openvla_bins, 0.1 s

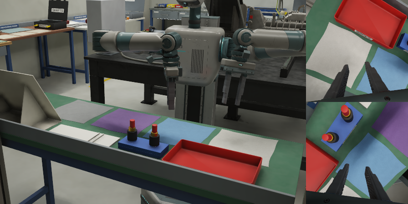R 74 10 1396, 2 94 34, -5 -34 94, 45. L 317 -2 1372, -15 98 16, -97 -12 -19, 45. Base. Camera 645, 1 -94 -34

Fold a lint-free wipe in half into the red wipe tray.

140 129 128 127 135 130 89 136 131 125 133 116 124 91 128 128 128
